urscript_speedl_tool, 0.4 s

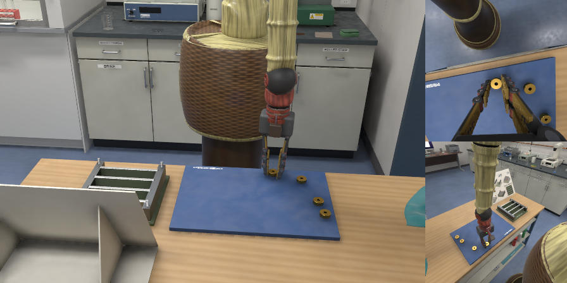R 180 713 1148, 0 100 0, 97 0 -24, 26. Base. Camera 749, 0 48 88, 100 0 0

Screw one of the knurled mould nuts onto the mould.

speedl(in_tool([0.000, -0.002, -0.041, 0.00, 0.00, 0.00]), a=5)
rq_move(253)
set_base([0.000, 0.000, 0.000])
